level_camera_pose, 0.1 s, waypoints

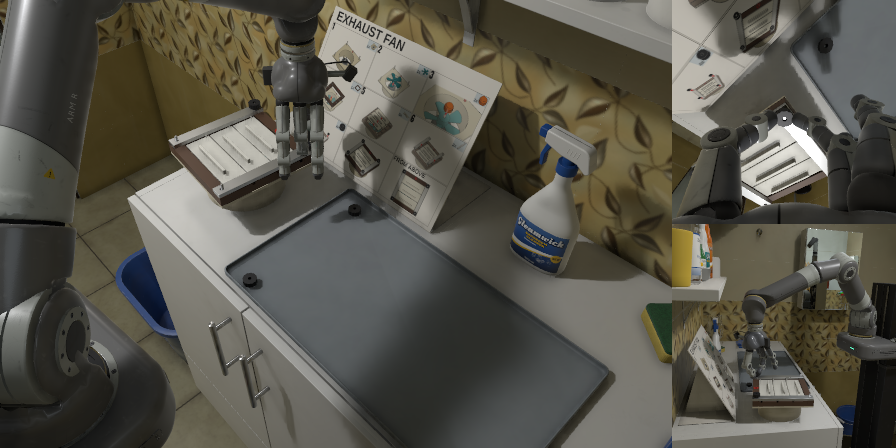R -73 685 907, 0 100 -7, -1 -7 -100, 18, tips 0 -21 175, 30 95 176, 0 21 177, -30 95 177. Camera 809, -1 71 70, 100 2 0
R482671477500600493499493400018t500500500i500500500m500500500r500500500

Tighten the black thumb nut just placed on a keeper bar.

R482671477500600493495493400004t500511496i500499500m500482493
